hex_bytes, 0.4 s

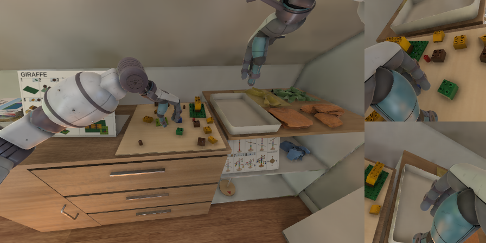R 229 123 423, 0 100 0, 21 0 98, 44, tips 21 26 154, 30 90 155, 5 90 154. L -56 330 453, 0 100 0, -71 -1 -70, 40, tips 21 -28 153, 30 -88 154, 6 -88 154. Base. Camera 1254, 0 59 80, 100 0 0

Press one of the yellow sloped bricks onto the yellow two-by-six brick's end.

800800800800800800A1F8008008008008008008008008006A67617FC7FC7FA464AB4800800800800800800800800800800800800
